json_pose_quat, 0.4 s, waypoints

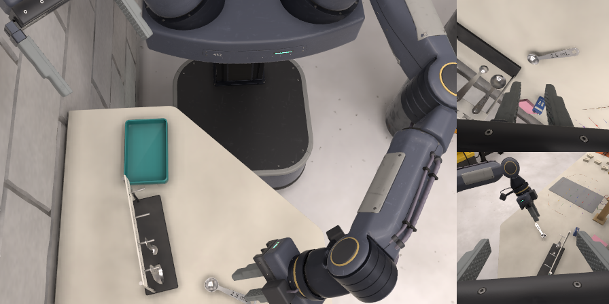R 410 -217 414, 64 51 -58, 67 -73 10, 110. L 651 -51 101, -1 -63 -77, 79 47 -40, 30. Camera 724 -87 901, -36 2 -93, 5 100 0
{"right": {"position": [0.410, -0.217, 0.414], "rotation": [0.124, -0.819, -0.343, -0.444], "gripper": 0.110}, "left": {"position": [0.651, -0.051, 0.101], "rotation": [0.142, 0.415, 0.845, -0.305], "gripper": 0.030}}

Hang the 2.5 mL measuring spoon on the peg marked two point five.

{"right": {"rotation": [0.124, -0.818, -0.344, -0.444]}, "left": {"position": [0.656, -0.049, 0.068], "rotation": [0.175, 0.661, 0.699, -0.209]}}
